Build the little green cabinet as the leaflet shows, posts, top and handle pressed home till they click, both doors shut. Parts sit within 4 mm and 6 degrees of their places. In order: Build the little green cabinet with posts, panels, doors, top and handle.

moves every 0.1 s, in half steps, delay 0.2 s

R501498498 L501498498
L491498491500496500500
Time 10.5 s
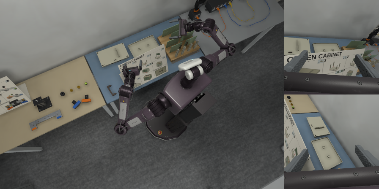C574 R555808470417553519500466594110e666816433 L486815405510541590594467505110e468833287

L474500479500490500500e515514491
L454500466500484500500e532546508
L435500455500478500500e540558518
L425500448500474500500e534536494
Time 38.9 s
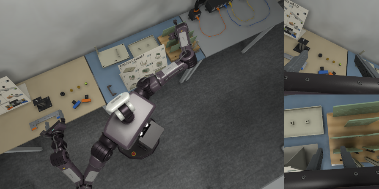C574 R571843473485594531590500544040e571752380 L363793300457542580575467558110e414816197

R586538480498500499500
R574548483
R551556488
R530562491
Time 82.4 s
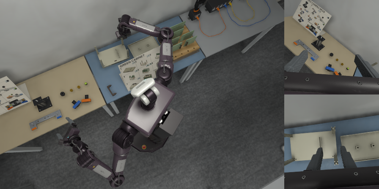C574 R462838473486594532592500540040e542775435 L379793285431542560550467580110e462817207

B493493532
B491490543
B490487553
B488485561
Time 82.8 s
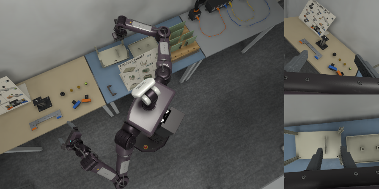C574 R451838469484594531588500548040e535775437 L385793274427542554543467584110e475817203

B487483568
B486482573
B486481576
B486481575
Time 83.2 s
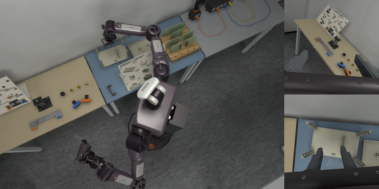C574 R428838454478594527577500564040e516775440 L402793250417542538525467591110e504817199

B486482573
B487484568
B488485561
B490487552
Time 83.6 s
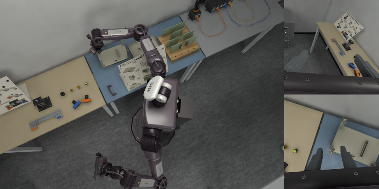C574 R406838434473594521560500580040e495775440 L426793229411542518504467594110e537817202

B492490543
B494493531
B496496518
hold
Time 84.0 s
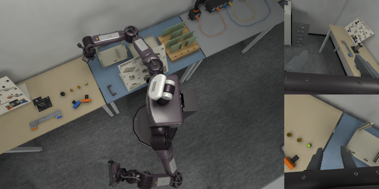C574 R395838419470594517549500587040e482775437 L442793219409542506491467594110e556817207

hold
hold
hold
hold
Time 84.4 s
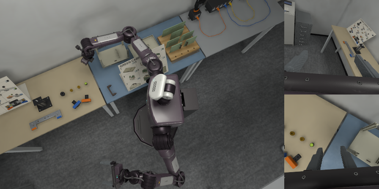C574 R394838418470594517548500588040e481775436 L443793218409542505490467594110e557817207

hold
R502504500e495506497 L504504499e498504498
R502520500e495522497 L502520500e497518497
R502536500e497538497 L502536500e499534496
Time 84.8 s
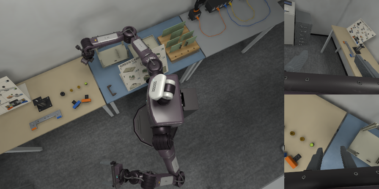C574 R394838418470594517548500588040e481776436 L444794218409542505490467594110e557817208

R502546500e498546498 L502546500e500544500
R502548500e498546498 L502550500e503546505
R502546500e498542498 L502546500e503544503
R502538500e498540498 L504538501e498538498
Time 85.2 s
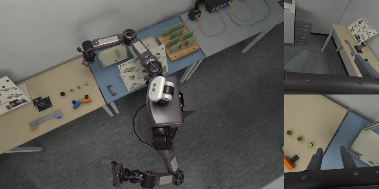C574 R394848418470594517548500588040e481785436 L443804218409542505490467594110e558827208

R502524500e495536497 L504526501e493530487
R502510500e495520497 L502510500e493514487
hold
hold
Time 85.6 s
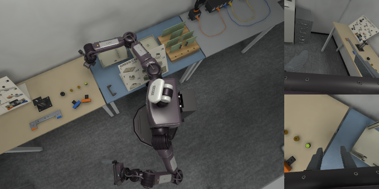C574 R394854418470594517548500588040e481792436 L444810218409542505490467594110e557833207

hold
hold
R518500518500506500492
R537500539500514500500
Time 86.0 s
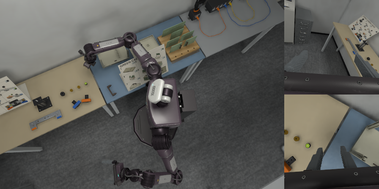C574 R394854418470594517549500587040e481791436 L444810218409542505490467594110e557833207

R554498562498522500500
R568498575496526501500e560488532
R573498582496528501500e566484531
R573498582498530500500
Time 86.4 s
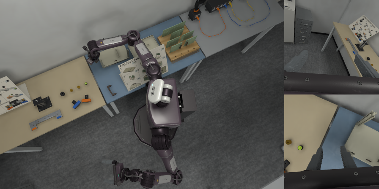C574 R405854430472594520561501579032e492790442 L444810218409542505490467594110e557833207

R573500582498530498500
R573500580498528498500
R573500580498528500500
R573500582498530500500
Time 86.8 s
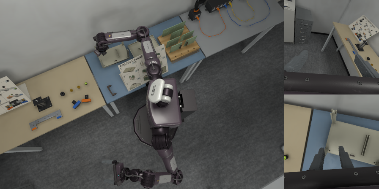C574 R420854448477594524577502564032e507788447 L444810218409542505490467594110e557833207

R573498582498530500500
R573498580498528500500
R573498580498528498500
R575498580498530498500
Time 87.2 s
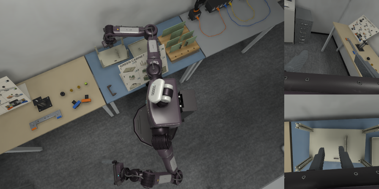C574 R436854467482595527589504546032e521786449 L444810218409542505490467594110e557833207

R576498577498530500500
R578500575498530500500e540474495
R581500572498530500500e537456492
R586498567498530500500e533454491
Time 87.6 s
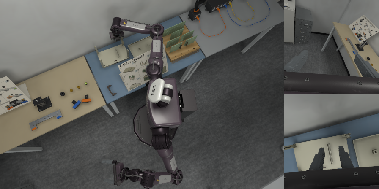C574 R452855484489595528597504524032e531783449 L444809218409542505490467594110e557833207

R589496560498530500500e532460489
R591494558498532500500
R596498553498532500500
R598500546498532500500e530474487
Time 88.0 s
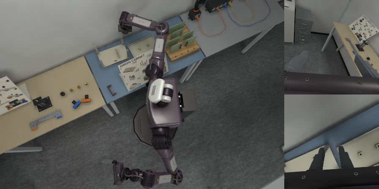C574 R474854500496596528600505497032e538774446 L444810218409542505490467594110e557833207

R601498541498530498500e528472486
R602496537498530498500e528484488
R605498530498532500500
R606500526498532500500
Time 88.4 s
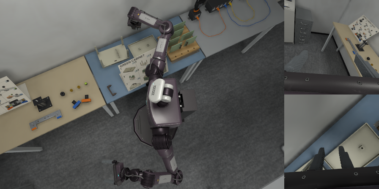C574 R493855508502597526597504477032e545769443 L444810218409542505490467594110e557833207

R609498521498530500500
R611498519498530500500
R608498515498530500500
R608498515498530498500
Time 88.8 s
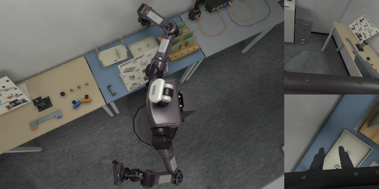C574 R519855514508597523588504452032e552767440 L444810218409542505490467594110e557833207

R608498515498530498500e521506491
R606498516498530500500
R608498515498530500500
R608498515498530498500
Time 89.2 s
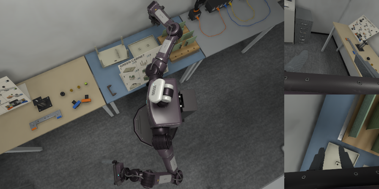C574 R540855518512597519576503435032e557768438 L444809218409542505490467594110e557833207

R606498516498530498500
R603500514498530500500
R601508513498530500500
R593520512498526498500
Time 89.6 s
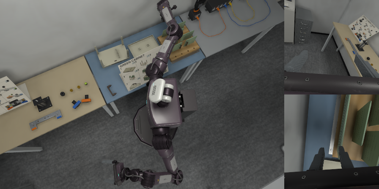C574 R563855522516598513559501419032e555771440 L444809218409542505491467594110e557833207

R570536511500520498500
R547550508500514500500
R523558503
R506556501502502498500
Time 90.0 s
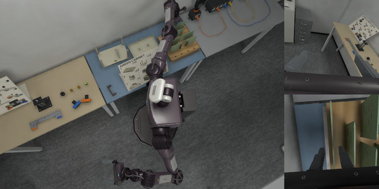C574 R579863524518598509545500411032e547783445 L444809218409542505491467594110e557833207

R502546498
R500532498
R500516500
hold
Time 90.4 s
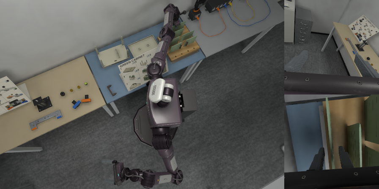C574 R580874524519598509545500410032e546789445 L444809218409542505490467594110e557833207

R500498498
hold
hold
hold
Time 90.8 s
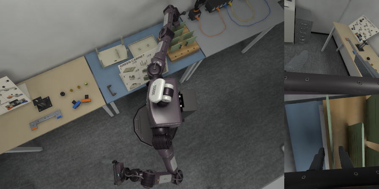C574 R580874525519598510545500411032e546789445 L444809218409542505490467594110e557833207

hold
R499498496
R499498494
hold
hold
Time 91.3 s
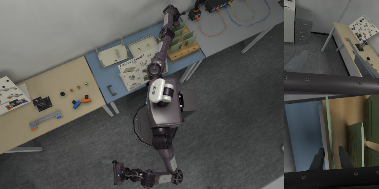C574 R580874524519598510545500411032e547789445 L444809218409542505490467594110e557833207

hold
R500498498500500500468
hold
hold
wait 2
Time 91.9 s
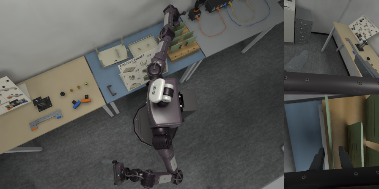C574 R580874524519598510545500411017e547789445 L444809218409542505490467594110e557833207

hold
hold
hold
R502474498
R499450496
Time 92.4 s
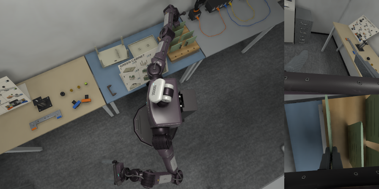C574 R580874524519598510545500411004e547789445 L444809218409542505490467594110e557833207

R484432491e518442490
R462426486e521428485
R436436477e524430480
R412454470498502502500
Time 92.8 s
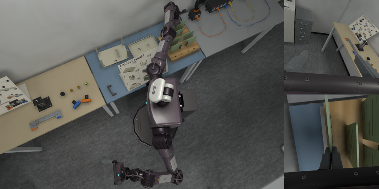C574 R577863523519598510545500411004e550777443 L444809218409541505490467594110e557833207

R399468469497502507500
R395476468495500513500e500464490
R392480466489500523500e487466495
R393480462484502530500e481470498
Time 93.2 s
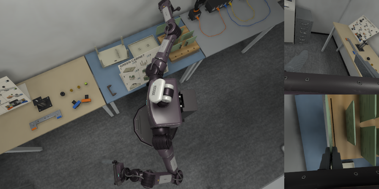C574 R555853517515599508544500410004e553767439 L444809218409542505490467594110e557833207

R391480462483502532500e484480500
R391478462483502534500e490492502
R391476462484502532500e492490500
R392476464486502528500
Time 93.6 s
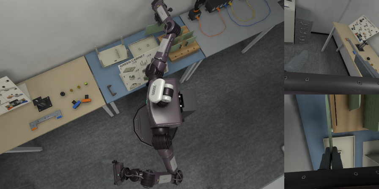C574 R531849509492600496543500410004e550762439 L444809218409542505490467594110e557833207

R394476464487500523500
R394476464490500521500
R396476465493502516500e492496502
R397476467494502511500e486494503
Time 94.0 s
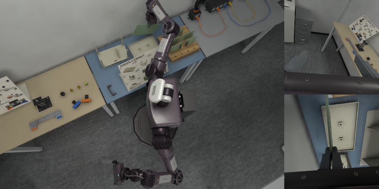C574 R507844502475596487543499410004e549762439 L444810218409542505490467594110e557833207

R399476467497500505500
R401476468502500498500
R403478468504502491500e455486508
R403478470506502489500e440474505
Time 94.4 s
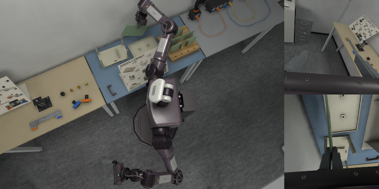C574 R485839495472595485542498409004e544761441 L444809218409542505490467594110e557833207

R405478470509500484500e425474504
R410480471510500481500e413482505
R423486474510500481500
R436490479508500482500
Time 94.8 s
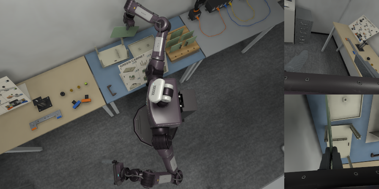C574 R466835489482598490541498409004e528756442 L444810218409542505490467594110e557833207

R443490482508502482500
R445494481508502482500e409482477
R443500482511500483500e402474464 L503500497
R440504480511500483500e398478455
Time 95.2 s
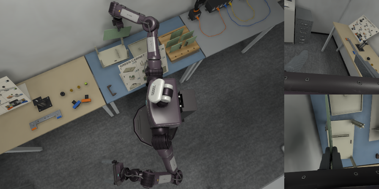C574 R450834485499600498540499408004e509753439 L444809219409542505490467594110e557833207

R440506478510500481500e392492448
R440510480510500481500
R449512482509500484500
R464510487506500489500
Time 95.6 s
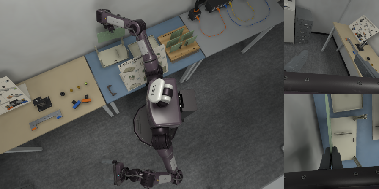C574 R438835481512599505540500408004e486752428 L444810218409542505490467594110e557833207

R482504494
R497498497
R504496499500500500500
hold
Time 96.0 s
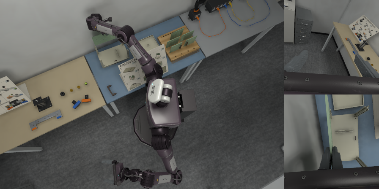C574 R430838479519598508540500408004e477755423 L443810218409542505490467594110e557833207

hold
R502508498
R503520497
R506528499
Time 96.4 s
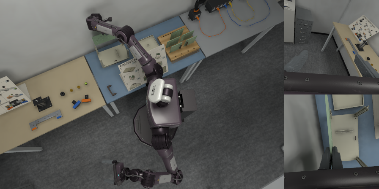C574 R430838479519598508540500408004e476756423 L443810218409542505490467594110e557833207

R504532499
R504542499
R504552499
R502564498
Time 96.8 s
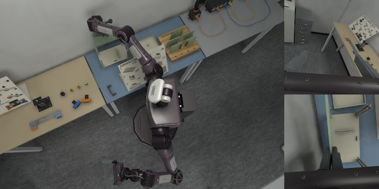C574 R431846479519598508540500408004e477759426 L444810218409542505490467594110e557833207

R502572498
R504572499
R504566499
R502556498
